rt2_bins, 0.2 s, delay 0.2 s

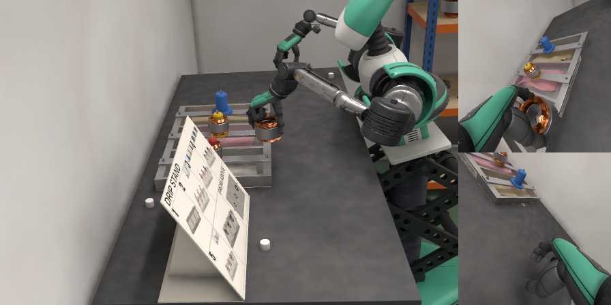R 320 -546 85, 1 -2 -100, 95 30 1, 42, tips 15 18 124, 23 76 126, 6 76 125, -10 40 66, -21 39 60. L 453 135 142, -1 1 -100, -76 65 1, 74, tips 15 -1 125, 23 -90 126, 6 -90 126, -10 -42 56, -22 -42 51. Base. Camera 539 1632 845, 2 -89 -46, -100 1 -7

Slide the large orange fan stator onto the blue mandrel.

0 128 128 128 128 128 128 142 128 128 128 128 128 128 128 128 128 128 128 128 128 128 128 135 100 135 128 127 124 98 128 128 128 128 128 128 128 128 128 128 128 128 128 128 128 128 128 128
